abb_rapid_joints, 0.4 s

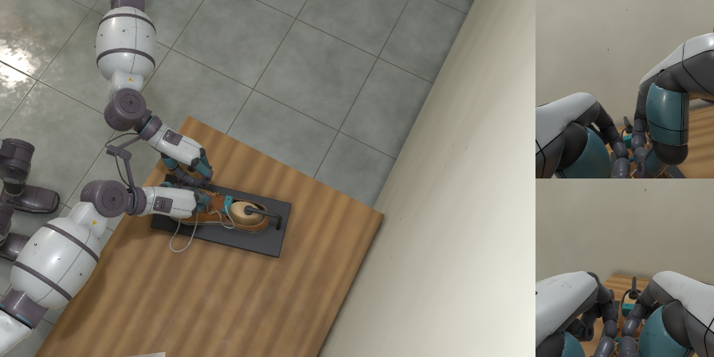R joints 99 49 -88 120 24 -57 110, 736 -38 120, 23 49 -84, 97 -21 14, 0, tips 25 48 133, 27 68 136, 9 55 89. L joints 91 42 -84 120 3 -60 97, 741 -12 118, 42 -36 -83, -89 1 -45, 0, tips 25 -47 133, 28 -66 136, 9 -56 78. Torso joints 431. Base. Camera 935 -516 1613, -2 35 -94, 98 19 5
T_ROB_R: MoveAbsJ [99.2,48.6,-88.1,119.6,24.0,-57.2,109.7], vmax, fine, tool0;
T_ROB_R: g_MoveTo 0.0;
T_ROB_R: Set_thumb [24.5,47.7,133.3];
T_ROB_R: Set_index [27.3,68.0,135.8];
T_ROB_R: Set_middle [8.8,54.7,89.0];
T_ROB_L: MoveAbsJ [90.9,42.5,-83.8,119.6,3.3,-60.3,96.8], vmax, fine, tool0;
T_ROB_L: g_MoveTo 0.0;
T_ROB_L: Set_thumb [24.5,-47.3,133.4];
T_ROB_L: Set_index [27.7,-65.7,136.0];
T_ROB_L: Set_middle [8.6,-56.0,78.3];
Set_torso [431.0];
Set_base [0.0,0.0,0.0];

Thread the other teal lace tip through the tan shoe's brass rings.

T_ROB_R: Set_thumb [25.3,55.5,129.3];
T_ROB_R: Set_index [29.3,59.4,130.6];
T_ROB_R: Set_middle [8.8,54.8,84.0];
T_ROB_L: g_MoveTo 4.0;
T_ROB_L: Set_thumb [24.5,-40.1,133.4];
T_ROB_L: Set_index [26.7,-74.8,135.1];
T_ROB_L: Set_middle [8.6,-55.2,88.5];
Set_base [-0.1,-0.1,0.0];
